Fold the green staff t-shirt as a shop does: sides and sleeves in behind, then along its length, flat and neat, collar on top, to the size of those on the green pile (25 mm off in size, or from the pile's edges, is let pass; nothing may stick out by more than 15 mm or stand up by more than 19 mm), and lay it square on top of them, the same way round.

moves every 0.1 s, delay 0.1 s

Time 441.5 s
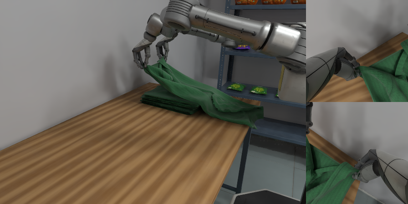C522 R515570604512599492415515551000t517543635i525560636m506559637r489552631e617539610 L487570558513599494588486455000t518453634i525442635m506442636r489448632e525502461

R492522502499500497500t501511497e490507490 L491522502499504497500t500493497i499506498
R493523502499500498500t501512497 L493524501498503498500t500493497
R494523502499501498500t501513496 L494523501499503498500t501492497i499506498
R495524501498501498500t501511496 L495523501499502498500t500493498
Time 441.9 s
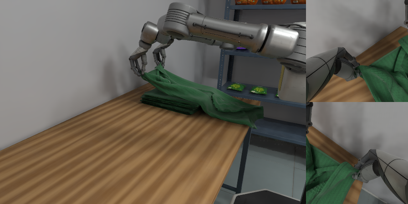C522 R512580605517598491416519550000t517543635i525560636m506559637r489552631e613542607 L483580558517598490585481451000t518454634i525442635m506443635r489448631e524509465

R496524501t501511496 L495523500499501498500t500493498
R497524500499500499500t501511496 L497524500499500499500t500493498
R498523500500500499500t501511497 L498524500499500499500t500493497e503517511
R498522500500500499500 L498523500t500493497
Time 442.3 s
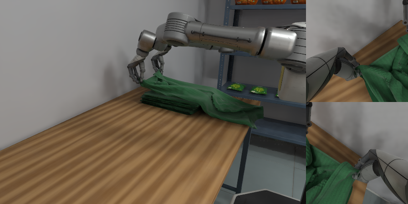C522 R510590606519597488417523550000t517543635i525560636m506559637r489552631e611546604 L481591559520597488583477450000t518454634i525442636m506443636r489448631e524516468

R498521500 L498520500500500499500t500493497
R499517500500500499500t501511496 L499517499t500492498
R500512499t501511496 L500512499500500500500t501492498
R501507499500500500500t501511496 L501508499t501492498
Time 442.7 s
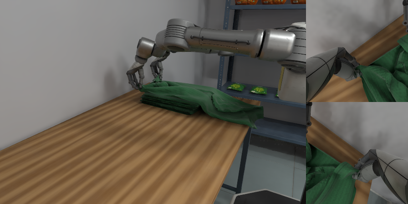C522 R509599606521597488417524550000t517543635i525560636m506559637r489552631e609550602 L480599559521597488583476450000t518454634i525442636m506443635r489448632e524522471

Rt501511497 Lt500493497
Lt500493497m500504498r500501500
Lt500493497
Rt501511496 Lt501492498
Rt501511496 Lt501492498
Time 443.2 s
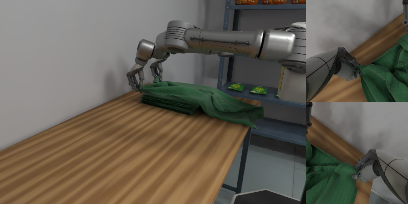C522 R509600606521597488417524550000t517543635i525560636m506559637r489552631e609552601 L480600559521597488583476450000t518454634i525442636m506443636r489449632e524523471

Rt501511496 Lt501492498
Rt501511496 L501498500t500493497
Rt501512497 Lt501493497
Rt501512497 Lt501493497
Rt501512497 L501499499t501492498
Rt501511496 Lt501492498
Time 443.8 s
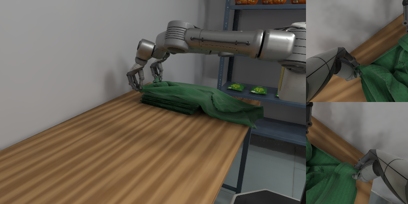C522 R509600606521597488417524550000t517543635i525560636m506559637r489552631e609552601 L480600560521597488583476450000t518454634i525442636m506443635r489449631e524523472

Rt501511496 Lt501492498
Rt501511496i498492498 Lt501493497
Rt501512496 Lt501493497
Rt501512496 Lt500493497
Rt501512496 Lt500495498i499504498m500502499r500498500
Rt501512496 Lt499501499i500500499m501499499r500493500
Rt501512496 Lt499506501i500497500m501496500r500492500
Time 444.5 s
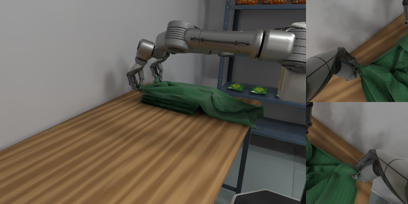C522 R509600606521597488417524550000t517543635i525560636m506559636r489552631e609552601 L480600560521597488583476450000t518454634i525442635m506443635r489448631e524523472

Rt501512496 Lt499507501r500492500
Rt501512496 Lt499506501i500498500m500497500
Rt501512496 Lt500502500m500499500
Rt501512496 Lt500503500i500497500m500497500r500496500
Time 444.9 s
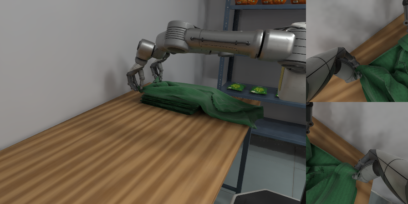C522 R509600606521597488417524550000t517543635i525559636m506558636r489552631e609552601 L480600560521597488583476450005t517460635i525439635m507439635r489439631e524523472

Rt501512496
Rt501512496
Rt501512496
Rt501512496 Lt500502500i500497500m500498500r500498500
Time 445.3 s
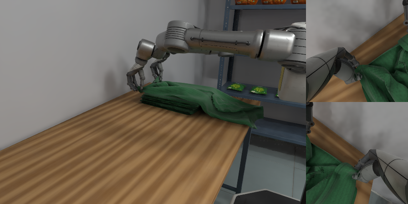C522 R509600606521597488417524550000t517543635i525559636m506558636r489552631e609552601 L480600560521597488583476450011t516463634i525436635m507436635r489435631e524523472

Rt501512496 Lt500502500
Rt501512496
Rt501512496
Rt501512496 Lt500503500i500497500m500497500r500497500
Rt501512496
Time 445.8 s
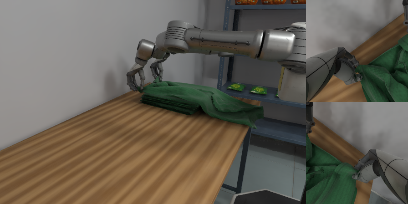C522 R509600606521597488417524550000t517543635i525559636m506558636r489552631e609552601 L480600560521597488583476450015t516465634i525433635m507434635r489433631e524523472

Rt501512496 Li500498500
Rt501512496
Rt501512496 L502500499t500503500i500498500m500497500r500497500
Rt501512496
Rt501512496 Li500498500
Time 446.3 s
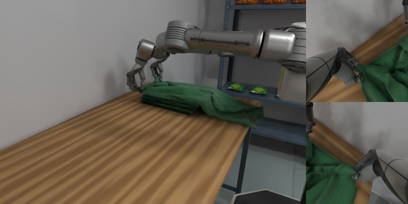C522 R509600606521597488417524550000t517543635i525559636m506558636r489552631e609552601 L480600560521597488583476450023t515469634i525430635m507430635r489429631e524523472

Rt501512496 L501498498
Rt501512496 L501497498t500503500i500497500m500497500r500497500
Rt501512496 L501495497501501501500t500501500i500499500m500499500r500499500
Rt501512496 L502492496501502502500t499504500i500496500m500496500r500497500
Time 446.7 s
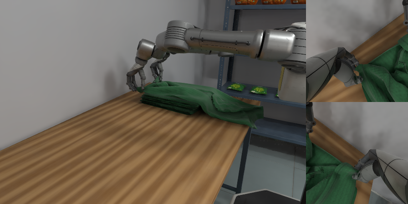C522 R509600606521597488417524550000t517543635i525559636m506558636r489552631e609552601 L480600560521597488583476450028t515472634i525427635m507427635r489426631e524523471

Rt501512496 L502490495502503503500t500501500i500499500m500499500r500499500
Rt501512496 L503488495502504503500t499504500i500496500m500496500r500496500
Rt501512496 L503488495502504503500t500501500i500499500m499500500r500499500
Rt501512496 L504487496502505503500t499504500i500496500m499497500r500496500e498493493
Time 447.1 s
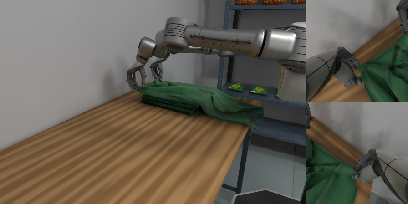C522 R509600606521597488417524550000t517543635i525559636m506558636r489552631e609552601 L480596558516598489581481445034t514474634i525424635m507424635r489423631e523520467

Rt501512496 L506487496502506503500t500501500i499500500m500499500r500499500e498492492
Rt501512496 L508484496503507503500t499504500i500497500m500496500r500497500e497492490
Rt501512496 L509484495503509503500t500501500i500499500m500499500r499500500e497492487
Rt501512496 L510483495503511503500t499503500i500496500m500496500r500497500
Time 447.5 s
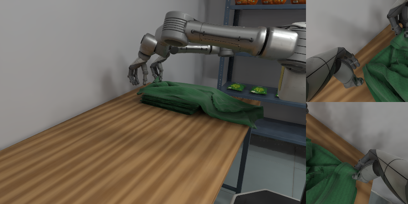C522 R509600606521597488417524550000t517543635i525559636m506558636r489552631e609551601 L482591557510599492577487437040t514477634i525422635m506421635r489421632e521516461

Rt501512496 L512482496503512503500t500501500i500499500m500499500r500499500
Rt501512496 L514480496504513503500t499504500i500497500m500497500r500496500
Rt501512496 L515479495504514503500i500497500m500497500
Rt501512496 L515480495504514502500
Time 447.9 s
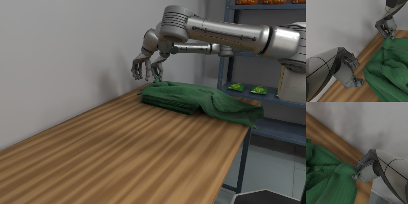C522 R509600606521597488417524550000t517543635i525559636m506558636r489552631e609551601 L487583556504600495565494424045t513480634i525419635m506418636r488418632e520511454

Rt501512496 L514483496503513502500t500500499i500499500m500500499r501500500
Rt501513496 L511486497503511501500t500501500m500499500r500499500
Rt501513496 L508489498502508501500
Rt501512496 L505494498501504500500t500501500m500499500
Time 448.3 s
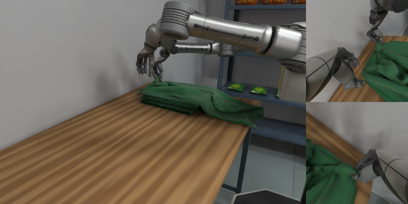C522 R509600606521597488417524550000t517543635i525559636m506558636r489552631e609551601 L492577555500600500550500414049t513482634i525417635m506416635r489416631e519508446

Rt501512496
Rt501512496
Rt501512496
Rt501512496
Rt501512496
Rt501512496 L501499500500501500500m500501500
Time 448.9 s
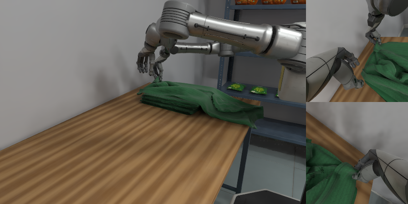C522 R509600606521597488417524550000t517543635i525559636m506558636r489552631e609551601 L492576554500600500549500413050t513482634i525417635m506416635r488416631e519508445

Rt501512496 L502499501500503500500
Rt501512496 L503500502500506500500t500498500i500501500m500500501r500501500
Rt501512496 L503500503500509500500t500494500i500503500m500501500
Rt501512496 L503501503500512500500t500499500i500501500m501500500r500502500e501501507
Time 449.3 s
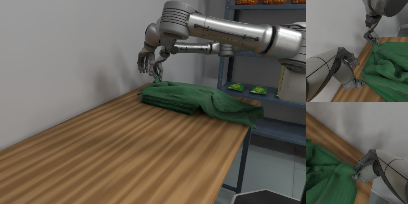C522 R509600606521597488417524550000t517543635i525559636m506558636r489552631e609551601 L493576555500600500543500410048t513481634i525417635m506416636r488416632e519508445

Rt501512496 L504502504500514500500t500495499i500503499m500503499
Rt501512496 L505503505500515500500t500501500i500501500m500501500
Rt501512496 L505504506501516500500t500499500i500501500r500502500
Rt501513496 L505506506501516500500t500494499i500503500m500501500r500502500
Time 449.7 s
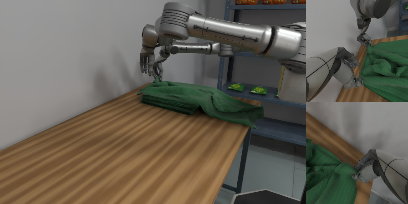C522 R509600606521597488417524550000t517543635i525559636m506558636r489552631e609552601 L494577557500600500524500403043t514478634i525420635m507418635r488418632e519509447

Rt501513496 L505506505500516500500t500499500i500501500m500502500r500502500
Rt501512496 L505507505500516500500t500497500i500502500r500502500
Rt501512496 L505508506500516500500t500502501i500500501
Rt501512496 L505509506500515500500i500499500r500502500
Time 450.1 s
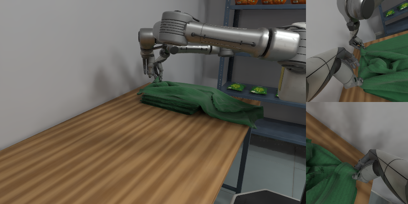C522 R509600606521597488417524550000t517543635i525559636m506558636r489552631e609552601 L495581560500600500500500400038t514475634i525422635m507420635r488420632e519515451

Rt501512496 L506508506500516500500t500495500i500503500m500502500
Rt501512496 L506510506500517500500t500499500i500502500m500501500
Rt501512496 L506512508500519500500t500499500i500502500m500503500r500502500
Rt501512496 L506515508500519501500t500496499i500502499m500502500r500503500e507521528
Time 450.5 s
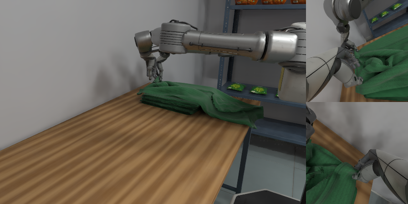C522 R509600606521597488417524550000t517543635i525559636m506558636r489552631e609552601 L497585563501600500476500403035t515474634i525424636m507421635r489422631e519522456

Rt501512496 L506517508500518501500t500499500i500501500m500501500r500501500e508519530
Rt501512496 L505519506500515500500i500501500m500502500r500501500e510519529
Rt501512496 L504520503500510500500t500497500i500502500m500501500
Rt501512496 L503519501500505500500t500501500i500501500
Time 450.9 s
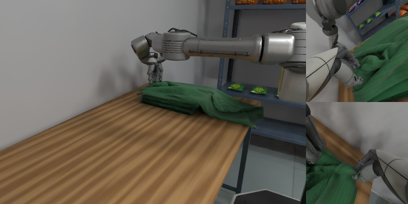C522 R509600606521597488417524550000t517543635i525559636m506558636r489552631e609552601 L499593566501600500454501411032t515473634i525425635m507424635r489424631e522530466

Rt501512496 L501517499m500501500
Rt501512496 L501514499
Rt501512496 L501511499
Rt501512496 L501506499
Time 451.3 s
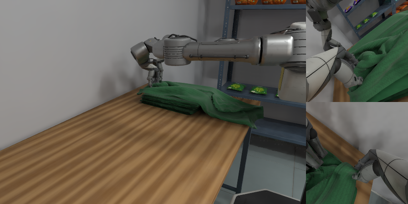C522 R509600606521597488417524550000t517543635i525559636m506558636r489552631e609551601 L499600566501600500451500413032t515473634i525426635m507425635r489425631e523535469

Rt501512496 L501502499
Rt501512496
Rt501512496
Rt501512496 Li500499500
Rt501512496 Lr500502500
Rt501512496 Lt500494499i500503500m500501500r500506500
Rt501512496 Lt501487497i499507498m500503499
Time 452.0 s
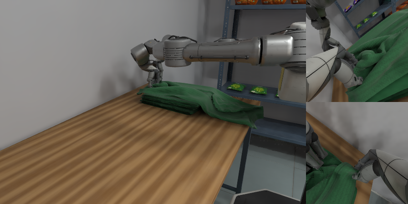C522 R509600606521597488417524550000t517543635i525559636m506558636r489552631e609551601 L499601566501600500451500413032t515473634i525426635m506425635r489425631e523536469

Rt501512496 Lt501482495i499510497m500505498
Rt501512496 Lt501486496i499508498m500505499r500502500
Rt501512496 Lt500492498r500502500
Rt501513496 Lt499496499i500503500m500503500r500502500
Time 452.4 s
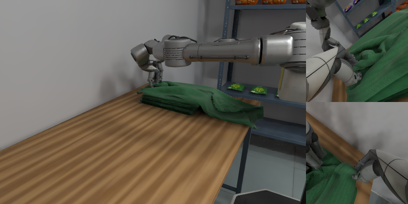C522 R509600606521597488417524550000t517543635i525559636m506558636r489552631e609551601 L499601566501600500451500413008t518457630i524435633m506430634r489431631e523536469

Rt501513496 Lt499497500i500503500m500503500r500503500
Rt501512496 Lt499497500i500503500m500503500r500503500
Rt501512496 Lt499496500i500504500m500503500r500503500
Rt501512496 Lt499495499i500505499m500503500r500503500
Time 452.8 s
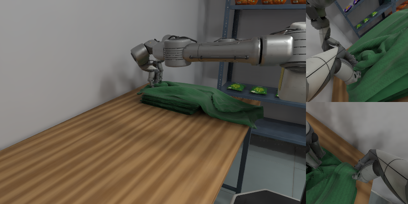C522 R509600606521597488417524550000t517543635i525559636m506558636r489552631e609551601 L499601566501600500451500413002t518454630i524438633m506433634r489434631e523536469

Rt501512496 Lt499494498m500503499r500503500
Rt501512496 Lt500493498i499506498m500504499r500503500
Rt501512496 Lt500493498
Rt501512496 Lt500493497i499507498r500502500
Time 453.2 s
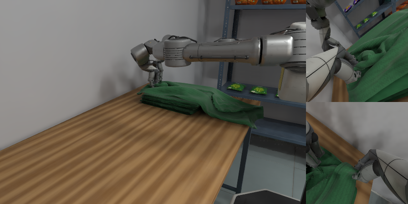C522 R509600606521597488417524550000t517543635i525559636m506558636r489552631e609551601 L499601566501600500451500413000t518453631i524438634m507436634r489438632e523536469

Rt501512496 Lt500493497m500504499
Rt501512496 L501500498t500493497
Rt501512496 Lt500492497i499508498r500501500
Rt501512496 Lt500492497
Rt501512496 Lt500491497r500501500
Rt501512496 Lt500491497i499508497m500504499r500501500
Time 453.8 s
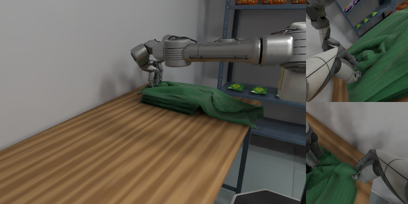C522 R509600606521597488417524550000t517543635i525559636m506558636r489552631e609551601 L499601566501600500451500413000t518454631i524438635m507437634r489440632e523537469

Rt501512496 Lt500490497r500501500
Rt501512496 Lt500490497i499509497r500501500
Rt501512496 Lt500490496r500501500
Rt501512496 Lt500490496m499505498r500501500
Rt501512496 Lt500490496
Rt501512496 Lt500490496
Rt501512496 Lt500490496
Rt501512496 Lt500489496
Rt501513496 Lt500489496
Rt501513496 L501498499t500489496
Rt501512496 L501496499t500489496i499510497r500501500
Rt501512496 L500492498t500489496
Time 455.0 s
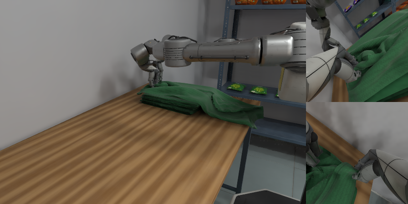C522 R509600606521597488417524550000t517543635i525559636m506558636r489552631e609551601 L499601566501600500451500413000t518454632i524438635m506438635r489442632e523537469

Rt501512496 L500489498t500489495m500505498
Rt501512496 L499486497t501488495i499510496
Rt501512496 L499484496t501488495
Rt501512496 L498484496t501488495
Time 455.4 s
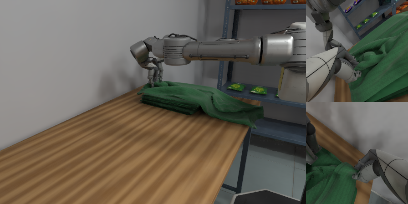C522 R509600606521597488417524550000t517543635i525559636m506558636r489552631e609551601 L498597566500600500451500413000t518454632i524439635m506440634r489443632e523535468

Rt501512496 L497485495t501488496
Rt501512496 L496485494501500499500t501488496
Rt501512496 L496485494t501488496e500493500
Rt501512496 L495485493502500499500t501488495i499511496m500504499r500501500
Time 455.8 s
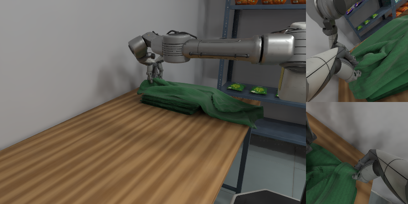C522 R509600606521597488417524550000t517543635i525559636m506558636r489552631e609551601 L497591564501600501451502413000t518454632i525439635m506440634r489443632e522532466

Rt501512496 L494485492503500499500t501488495
Rt501512496 L494487492503500498500t501488495
Rt501512496 L494489492503500498500t501488495
Rt501512496 L496492493503500498500t501488495
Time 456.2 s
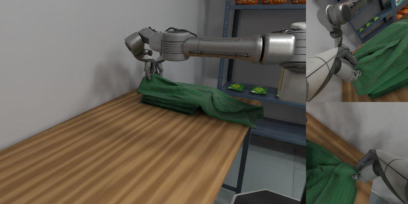C522 R509600606521597488417524550000t517543635i525559636m506558636r489552631e609552601 L494585561503600505451506413000t518453632i526439635m506440635r489444631e521529463

Rt501513496 L497493495t501488495
Rt501513496 L499495497t501488495m500504498
Rt501512496 Lt501488495
Rt501512496 Lt501488495
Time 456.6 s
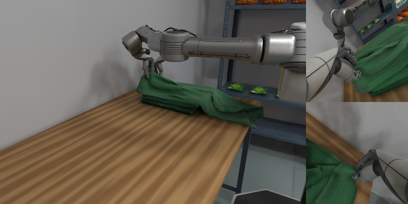C522 R509600606521597488417524550000t517543635i525559636m506558636r489552631e609552601 L492583560505600507452508413000t518453632i526439635m506440635r489444631e520529461

Rt501512496 Lt501488495
Rt501512496 Lt501488495
Rt501512496 Lt501488495
Rt501512496 Lt501488495
Rt501512496 Lt501488495
Rt501512496 L500498498501500500500t501488495
Rt501512496 L499496496502500500500t501488495
Rt501512496 L497494493502500499500t501488495
Rt501512496 L495491491503500498500t501488495
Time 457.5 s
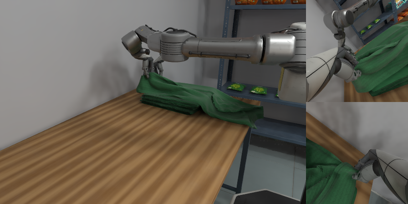C522 R509600606521597488417524550000t517543635i525559636m506558636r489552631e609552601 L492583559505600508451510413000t518453632i526439635m506440634r489444631e520529461

Rt501512496 L493489489504500497500t501488495
Rt501512496 L491489486505500497500t501488495
Rt501512496 L490489485505500497500t501488495
Rt501512496 L491490484505500497500t501488495
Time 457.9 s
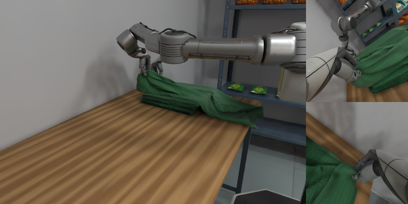C522 R509600606521597488417524550000t517543635i525559636m506558636r489552631e609552601 L488579555508599514452517414000t518453632i526439635m506440635r489444631e519530457

Rt501513496 L492492484505500497500t501488495e498503492
Rt501513496 L491495484506500497500t501488495e498503491
Rt501512496 L491498484506500497500t501488495
Rt501512496 L491499483506500497500t501488495
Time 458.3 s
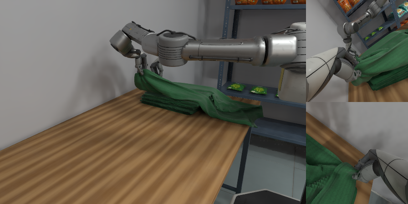C522 R509600606521597488417524550000t517543635i525559636m506558636r489552631e609552601 L484576549512597522453526416000t518453632i526439635m506440635r489444631e518531451

Rt501512496 L492499482506500496500t501488495
Rt501512496 L492500482506500496500t501488495
Rt501512496 L491500482506500496500t501488495
Rt501512496 L491501482506500497500t501488495
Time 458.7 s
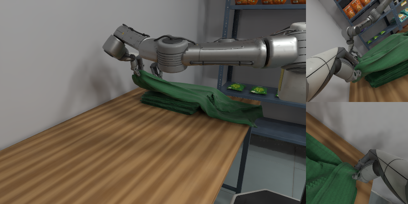C522 R509600606521597488417524550000t517543635i525559636m506558636r489552631e609552601 L480576542517594531455535418000t518453632i526439635m506440635r489444631e517534445

Rt501512496 L492500483506500497500t501488495
Rt501512496 L494501484506500497500t501488495
Rt501512496 L496500486505500497500t501488495
Rt501512496 L497501489503500498500t501488495
